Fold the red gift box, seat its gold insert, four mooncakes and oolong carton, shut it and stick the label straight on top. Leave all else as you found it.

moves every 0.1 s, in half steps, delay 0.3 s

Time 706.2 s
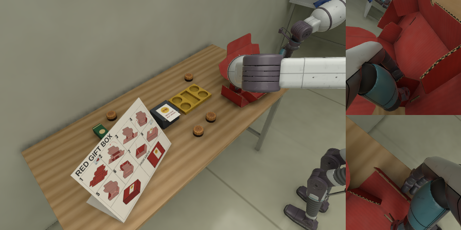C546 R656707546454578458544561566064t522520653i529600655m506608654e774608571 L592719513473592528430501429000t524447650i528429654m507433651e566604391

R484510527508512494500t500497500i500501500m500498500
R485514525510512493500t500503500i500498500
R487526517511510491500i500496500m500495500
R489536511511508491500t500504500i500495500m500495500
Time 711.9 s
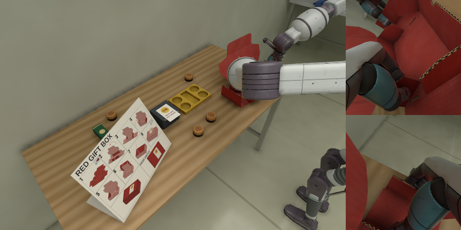C546 R649718554465593487567534565074t521511653i530605655m506606654e750612570 L591719512473592528430501429000t524447650i528429654m507433651e565608388

R511492499481490522500t500498500i500502500m500502500
R513492499481490522500t500495500i500505500m500505500
R513494497480490519500t500499500i500502500m500502500
R514496496481486515500t500496500i500504500m500504500
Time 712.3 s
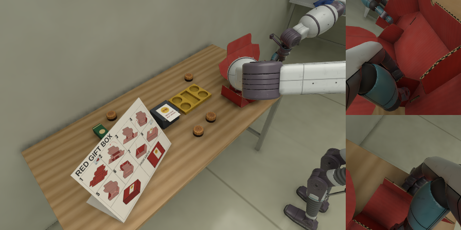C546 R651717553455586474559550564081t521507653i530608655m506608654e761612571 L592719512473592528430501429000t524447650i528429654m507433651e566608388

R513498491485480515500t500498500i500502500m500502500
R512500487489476511500t500495500i500505500m500505500
R511502484492474506500t500498500i500502500m500503500
R505502481495478503500t500498500i500502500m500504500e511496499
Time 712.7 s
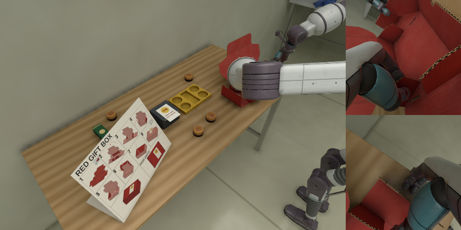C546 R654715551447575460546565561089t521503653i530613655m506613654e774612570 L592719512473592528430501429000t523447650i528429654m507433651e566608388

R501504482496484501500t500501500i499500500e502494501
R497502482498492499500
R497500482502498499500i500499500m500501500
R497496481505500497500t500502500m500499500
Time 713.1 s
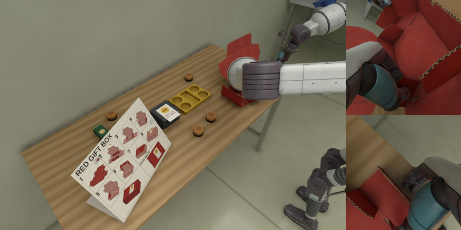C546 R657714546452570447531570564096t521499653i530616655m506615654e779612570 L592719512473592528430501429000t524447650i528429654m507433651e566608388

R497490481505502495500t500506501i500497500m500496500
R497488481506502493500t500507501
R498486479507500496500i500496500m500497500
R498484477505500495500
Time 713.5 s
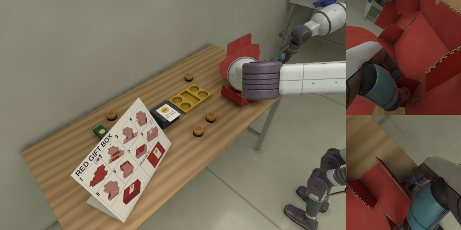C546 R657713543453571447530569566097t522499653i530617655m506616654e779611570 L592719512473592528430501429000t523447650i528429654m507433651e566608388

R498484477505500495500t499502500i500496501m500498500
R496490484t499502500i500496501
Rt499495499i500499500m500503500
hold
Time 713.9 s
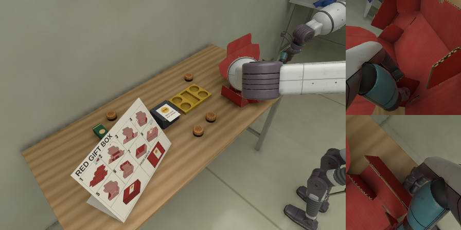C546 R657709538456575451533564569087t522506654i530615654m506612654e776610570 L592719512473592528430501429000t524447650i528429654m507433651e566608388

hold
hold
R495500495505486497500t500498500m500501500
R494496486510472494500t500498500i500499500m500502500e474484505
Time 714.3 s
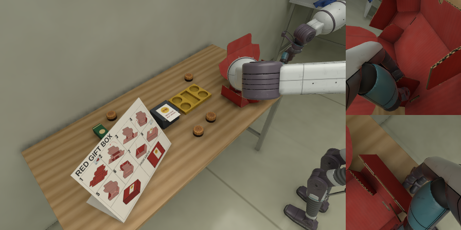C546 R657708537456576452534563570092t521503654i530616654m506614654e775610570 L592719512473592528430501429000t524447650i528429654m507433651e566608388

R491494481514464494500t500498500
R491496479515464492500m500502500
R492498477515464492500t500498500i500498501m500502500
R492500477516466494500i500496502
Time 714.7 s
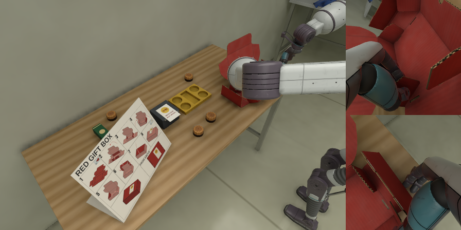C546 R658707535464579451526559576097t521500653i530619654m506616654e772607571 L592719512473592528430501429000t523447650i528429654m507433651e565608388

R494502477520470495500t500496500i500499502m500504500e464488502
R498506477524474496500t500498500i500497501m500502500e460490501
R503510474530478496500t501496500i500501501m500504500
R506514473534482499500i501499501
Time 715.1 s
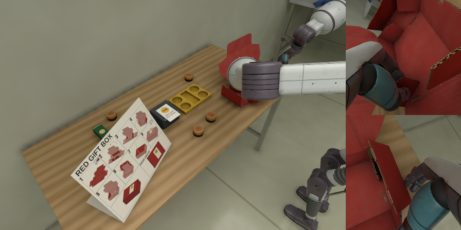C546 R657707531478586453511550586101t521498653i529620654m506618654e766606571 L592719512473592528430501429000t524447650i528429654m507433651e565608388

R505516476535486500500t500496500i501502500m500505500
R502518480537490500500i501500500
R499522483537494500500i501500500
R497524487539496503500e435542488
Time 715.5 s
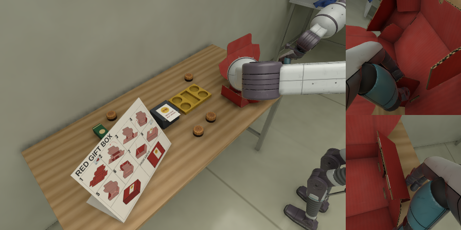C546 R659708527486594469498531595109t521494653i529624655m506622654e758605572 L592719512473592528430501429000t524447650i528429654m507433651e565608388

R496524491537500502500i501498501e444558484
R496522493531504502500t500501500m500498500e447556483
R493516496520508502500t500503501i500495501m500499500e454540485
R487510501510510501500t500510502i500490502m500496500
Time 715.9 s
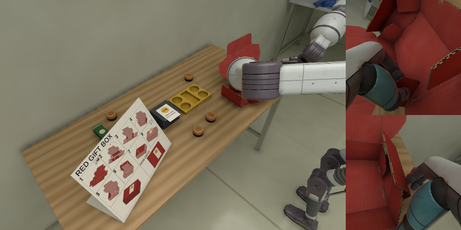C546 R660712524486599497493502600115t521491653i530627654m506625654e743614569 L592719512473592528430501429000t524447650i528429654m507433651e566608388

R484502506500516500500t501521503i500483503m500493500
R483498510492520500500t501523503i500483503m500492501
R480496513487524501500t502529502i500478503m500491501
R477494514485528500500t501521500i500482501e496504499
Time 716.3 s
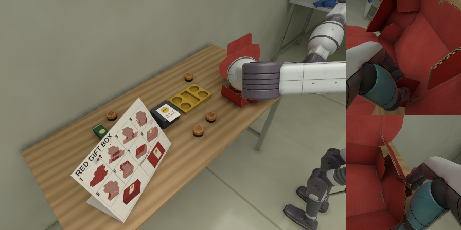C546 R659714524485598510499490599109t521495654i529624655m506624654e738619568 L592719512473592528430501429000t524447650i528429654m507433651e566608388

R474496511490532499500t501516497i500484499m500493499e483510495
R470500510494534498500i500489498m500495499e470518489
R469504508502536499500t501504497i501491498m500490499e453526483
R467504507507534498500t503520493i501476494m500470497e445526480
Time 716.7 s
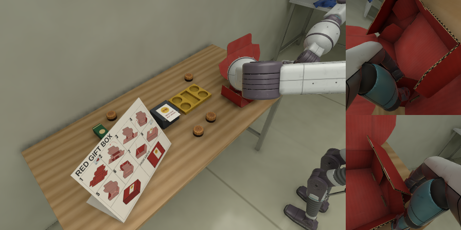C546 R656713525486599505515497599065t522524657i529604658m506613655e737621567 L592719512473592528430501429000t523447650i528429654m507433651e566608388

R474504505507524498500t504512496i501482496m500475498e459518484
Rt505505498i500490498m500486499
Rt504497501i500497500m500499501 L502526499
Rt505495502i500498500m500502502
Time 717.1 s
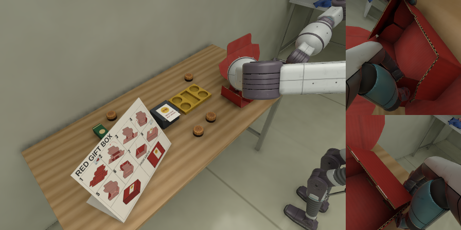C546 R651713527489599509541497591028t517539651i530584654m506590653e728626564 L591719512473592528430501429000t523447650i528429654m507433651e566608388

Ri500499500m500502501
R488500497495498503500t504495501
R485498494488494505500t504495501i500499500m500501500
R485498496483492508500t503493501i500501500m500504500
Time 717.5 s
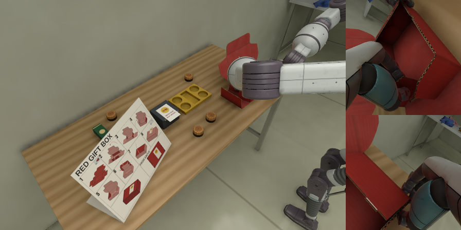C546 R650713527489599510543496590027t517538651i530585654m506584654e727626563 L591719512473592528430501429000t523447650i528429654m507433651e566608388

R486498498481492507500t503495501i501497500m500502501
R485498502479490509500t503493500i501498499m500504500
R484498504476490510500t503495500i502495499m500502500
R486498506476488512500t503493500i502495499m500505500e552488515
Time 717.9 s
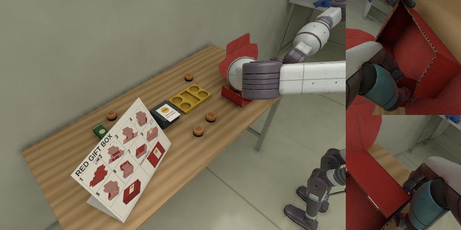C546 R649712526486599503540502591038t519531653i529592655m506586654e730626564 L591719512473592528430501429000t523447650i528429654m507433651e566608388

R486498506474488511500t502495500i503493499m500503500e554486513
R486498506472488511500t502492500i503495499m500506500
R486496506470488510500i503493499m500504500
R488496507470488510500t502493500i503495499m500506500
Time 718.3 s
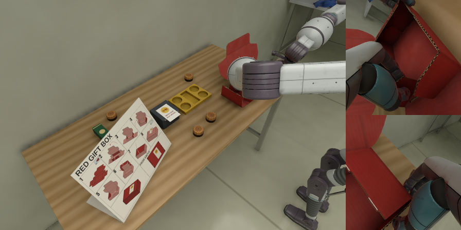C546 R648711526481598488535518592050t521523653i528598655m506590654e739624567 L591719512473592528430501429000t523447650i528429654m507433651e566608388

R488494507470488510500i504494500
R485494508470486510500t499497500i504496500m500505500
R485494508470488512500t498500500
R485494510471492513500t498499500i505496501m500504500
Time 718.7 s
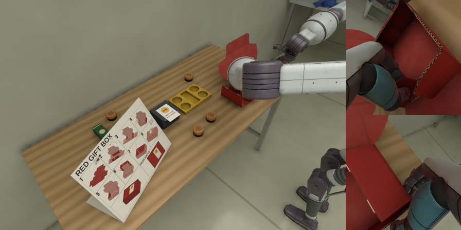C546 R648709526477592467527539588065t523514653i528602654m506598655e753622569 L591719512473592528430501429000t523447650i528429654m507434651e566608388

R485496508471498513500t499501500i505493501m500502500e541500501
R485498510473508513500
R484500512475518514500i503496501
R484502512475524514500t500505500i501496500m500498500
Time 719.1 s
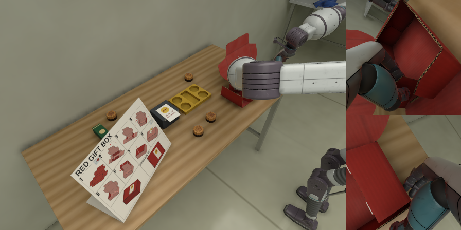C546 R648708527475583451521554581070t522513653i529605654m506602654e761622569 L591719512473592528430501428000t523447650i528429654m507434651e566608388

R486502513477528514500t500507500i501495500
R489504511480530513500
R490504512482532512500
R491504510485534510500e528508496
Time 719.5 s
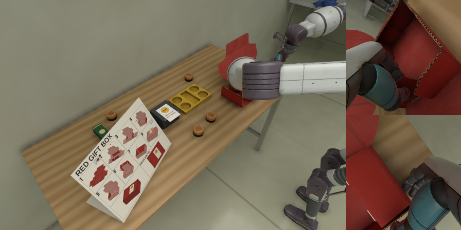C546 R647706529462573442527568568070t521514653i529607655m506602654e768623569 L591719512473592527430501428000t523447650i528429654m507434651e566608388

R492504508489536511500
R494506507491536510500
R496508505493536509500i500498500
R496508505493534509500
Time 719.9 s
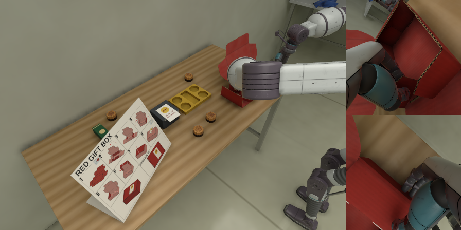C546 R646706532445563445537577552063t522520653i529604654m505603654e775625568 L591719512473592527430501428000t523447650i528429654m507434651e565608387

R495510503493532509500
R495512503494524507500
R494512500497518503500
R494514500499512504500e507526491
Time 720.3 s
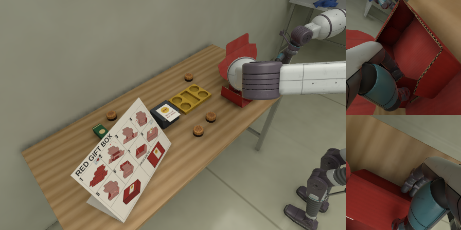C546 R646707534429557460545581537062t522520653i530601654m505604654e781628566 L591719512473592528430501428000t523447650i528429654m507434651e565608388

R494514498499510504500e513546483
R496516499499508504500e517562476
R498516501498508501500e518568472
R498516501498510501500e516568471
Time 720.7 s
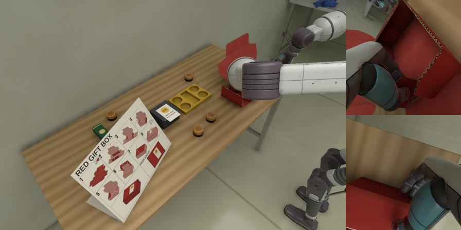C546 R646708535424556467548582531062t522520653i530601654m506603654e782630566 L591719512473592528430501428000t523447650i528429654m507434651e566608388

R498514501499510502500e517564469
R498514501499510502500e515562469
R499514502499508502500e513556470
R499514502499506502500e510536480
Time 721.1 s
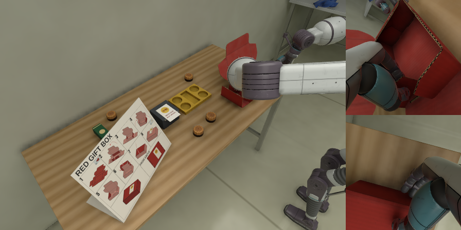C546 R646710535423556471549582528061t522520653i530601654m506602654e785642561 L591719512473592528430501428000t523447650i528429654m507434651e566608387

Re505516491
Rt500504500i500496500m500496500
hold
Lt502479491i501519493m500503499
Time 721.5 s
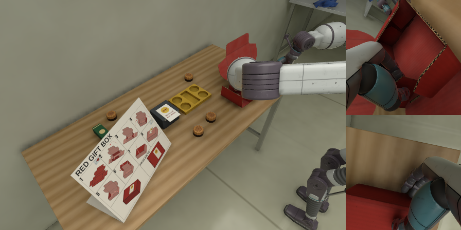C546 R647712536421556475550583526062t522519653i530601654m506601654e788653555 L591719512473592528430501429000t523447650i528429654m507434651e566608388

Lt501483493i502516494m500501499
Lt500489496i501511496m500501500
Lt500496499i500504499
Lt500500499i499500500m501500500
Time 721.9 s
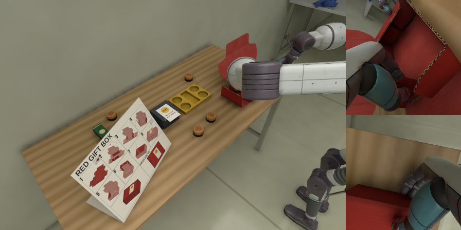C546 R647712536421555475550583526059t522520653i530598654m506601654e788653555 L591719512473592528430501429000t523447650i527429654m507434651e565608388

Lt501499500i499499500m500499500
Lt501499500
Rt501505500i500498500m500495500 Lt501500500i500499500m500499500
Lt500500499i500498500m500498500
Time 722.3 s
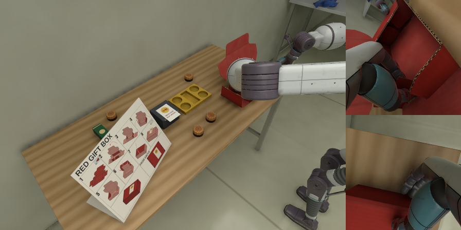C546 R647712536421555475550583526059t521520653i530598654m506601654e788653555 L592721512473593527430500429000t523450651i528428654m507433652e566609388

Lt500500499
R500504500t501506499i500498500m500495499 Lt500500499
Lt500505500i500497500m500496501
Lt499510502i501497500m500493502
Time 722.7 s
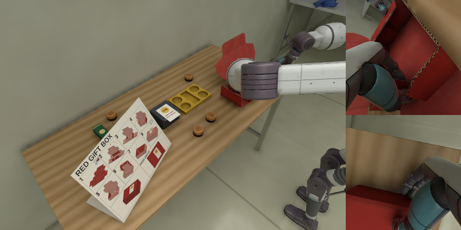C546 R646712536420555475549583526056t521521653i530596655m506598655e788653555 L592721512473593526430500429002t523451650i527426654m507431652e566609389

Rt500506500i500499500 Lt498512502i502498500m499493502
Lt498511502i502498500m499495501
Ri500499500 Lt498511502i501497500m499495501
Rt500506499 L500500500
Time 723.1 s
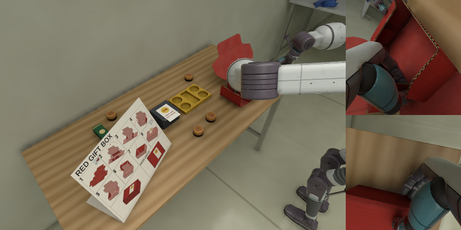C546 R646712536420555475549583526053t521522653i530595655m506597654e788653555 L592721512473593526429500429013t523458651i528423654m507426653e566609389

L500484500t500504501i501495501m500495501
L500464500t501498500i501497501
L500436500t501499499i500496500m500495500e496462484
L502420499500498500500t500497500i500499500m500499500e497452481
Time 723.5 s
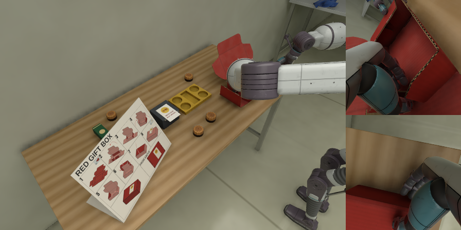C546 R647712536420555475549583526052t521523653i530594655m506596654e788653555 L592721512473593526429500429029t521470654i529420654m506420654e566609389

L505418497499492496500t500501500i500497500m500497500e498454479
L508434494496486493500t500501500
Rt501506500i500499500m500496500 L514458487495478488500
L516474486496472484500
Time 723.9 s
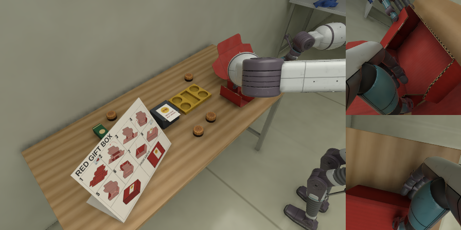C546 R646712536420555475549583526052t521523653i530594655m506596654e788653555 L592710512473593527430500429033t521469653i530416655m506416655e565602385

L519486483495466482500t500501500
L520490481495466482500
L520490481494466484500
L520492481494466484500i500499500m500499500
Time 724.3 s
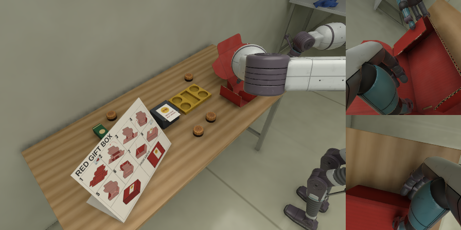C546 R647712536420555475549583526051t521523654i530593655m506595654e788653555 L595699509478596520443504418036t521470653i530414655m506414655e565599379

L519492483495464482500
L518492480495464482500e503520476
L520492481496466484500e502516478
L520490481496466484500t500501500
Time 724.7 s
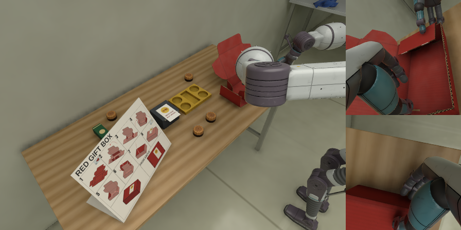C546 R647712536420555475549583526050t521523654i530593655m506595654e788653555 L600697505486598511466505406037t521471653i530413655m506413655e565604373

L520492481495466482500
L520492481495466482500i500499500
L519492483497466482500t500501500m500499500
L517494484496468484500
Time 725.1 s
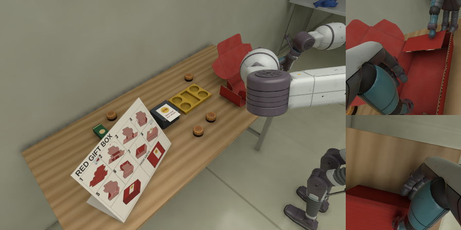C546 R647712536420555475549583526050t521523654i530593655m506594654e788653555 L604695501494600506488505401038t521471653i530413655m506413655e565606370

L511498491498480491500
L505500497499492498500
hold
hold
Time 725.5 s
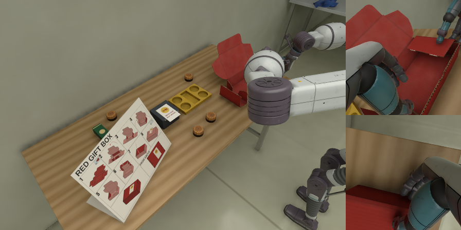C546 R647712536420555475549583526050t521523654i530593655m506595654e788653555 L608693497507600503515502401039t521472653i530412655m506412655e566611366

hold
hold
hold
L502500501
hold
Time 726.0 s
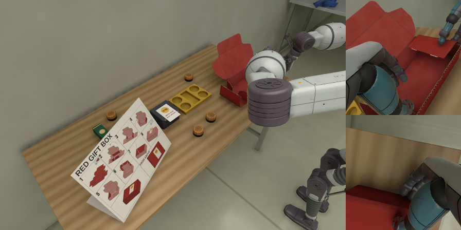C546 R647712536420555475549583526050t521523654i530593655m506595654e788653555 L609693497507600502517501401040t521472653i530412655m506412655e566611366

hold
L500502500
hold
L504502499501492496500
L514502496502478492500e501512496
L523506494503468488500t500502500i500499500m500499500
L526510497503464488500
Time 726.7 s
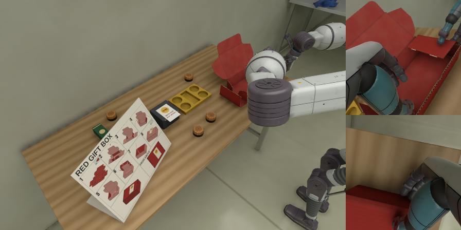C546 R647712536420555475549583526050t521523654i530593655m506595654e788653555 L609693497507600502516501401040t521472653i530412655m506412655e566611366

L527512499503462488500i500498500m500498500
L527512501505462489500
L525514501505464489500t501502500i500498500m500498500
L523518500505468491500e506534510
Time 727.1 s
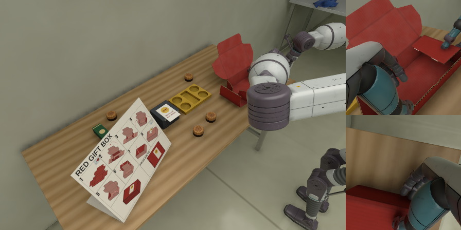C546 R647712536420555475549583526050t521523654i530593655m506594654e788653555 L613694496513599506535501406042t521473653i530411655m506411655e567615365

L519528499504474493500t501500500i500501500m500501500e507532512
L515536500504482495500t500499500e507532510
Rt500508499i500498500m500496500 L508548500t500498500i500502500e509534507
L502554501500496500500t500494499i500504499m500502499e507530504
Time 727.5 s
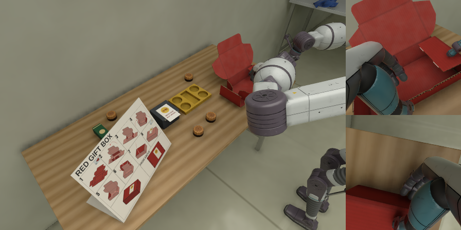C546 R647712536420555475549583526050t521523654i530593655m506594654e788653555 L619697496519597514558500419045t521475653i530409655m506409655e568623367

L500554500t500499500i500503500m500502500e507526504
L500548500t500499500i500502500m500501500e506524502
L500534500t500491498i500507498m500504499e504516501
L500520500t499500500i500502500m500502500
